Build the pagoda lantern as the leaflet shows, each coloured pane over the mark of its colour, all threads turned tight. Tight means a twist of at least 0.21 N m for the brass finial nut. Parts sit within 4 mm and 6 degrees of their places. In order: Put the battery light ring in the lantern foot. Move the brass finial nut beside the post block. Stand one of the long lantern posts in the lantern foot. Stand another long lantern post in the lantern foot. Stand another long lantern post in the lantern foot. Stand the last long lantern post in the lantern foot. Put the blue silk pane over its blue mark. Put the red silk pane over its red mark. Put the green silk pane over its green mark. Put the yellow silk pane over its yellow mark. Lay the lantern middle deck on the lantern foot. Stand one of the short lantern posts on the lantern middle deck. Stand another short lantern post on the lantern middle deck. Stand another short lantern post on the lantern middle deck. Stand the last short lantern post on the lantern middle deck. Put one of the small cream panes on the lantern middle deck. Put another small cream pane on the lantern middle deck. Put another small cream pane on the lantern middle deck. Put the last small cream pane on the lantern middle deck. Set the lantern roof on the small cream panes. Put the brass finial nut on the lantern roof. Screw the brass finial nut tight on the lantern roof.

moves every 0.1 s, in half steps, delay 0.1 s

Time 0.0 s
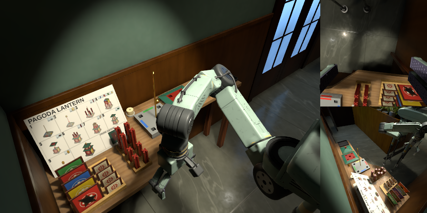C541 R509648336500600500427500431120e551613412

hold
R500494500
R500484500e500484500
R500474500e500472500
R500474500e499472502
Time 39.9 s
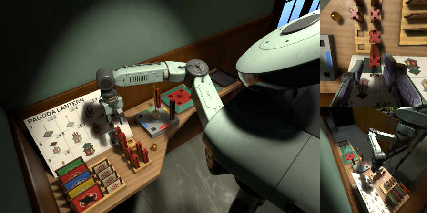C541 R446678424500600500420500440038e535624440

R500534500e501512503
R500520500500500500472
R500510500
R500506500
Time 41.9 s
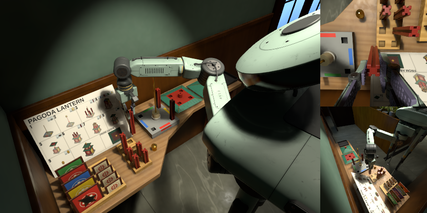C541 R462673441499600500420500440021e552623441

R524488603500502500500e507500500
R511490602
R502498599
R494506585
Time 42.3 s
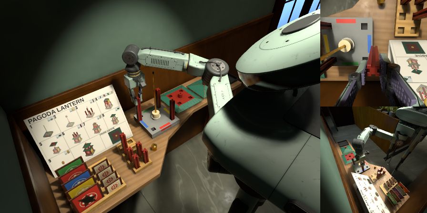C541 R468670460500600499419499441021e555624441

R493516554503500499500
R496522526
R498516508
hold
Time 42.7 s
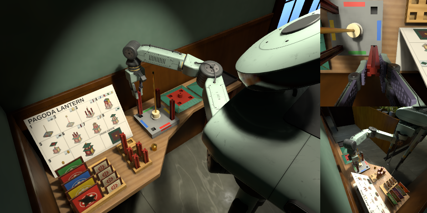C541 R468672475500600499419500441021e550626442

R498500499
hold
R498502499
R498512499
R497522501501498498500e500502500
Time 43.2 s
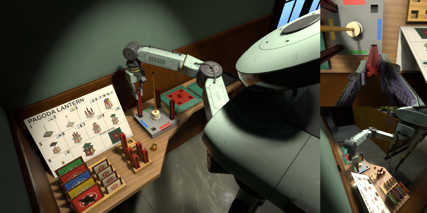C541 R467674476500600500419500441021e550627442

R497526501
R498524499
R500526500
R500528500
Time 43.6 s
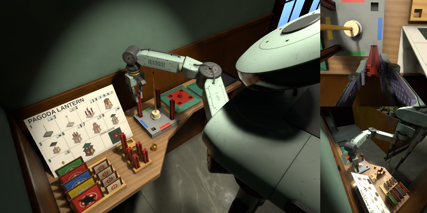C541 R467679476501600501420501440021e550628442

R500520500
hold
hold
R500502500500500500514
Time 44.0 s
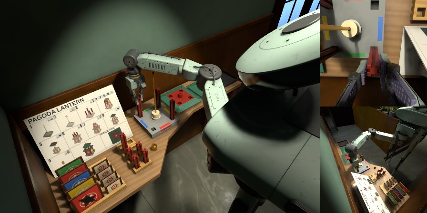C541 R467683476501600501420501440021e550631443

hold
hold
hold
hold
